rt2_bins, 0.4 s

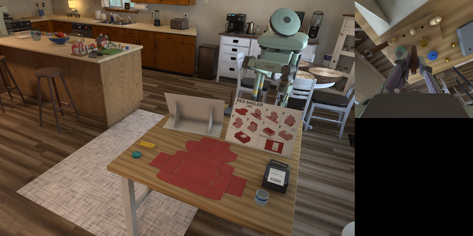R 720 139 215, 1 0 -100, -48 -88 0, 20. Base. Camera 2434 225 927, -78 -41 -48, -47 88 2

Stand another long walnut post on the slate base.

0 61 93 129 128 128 128 230 128 128 128
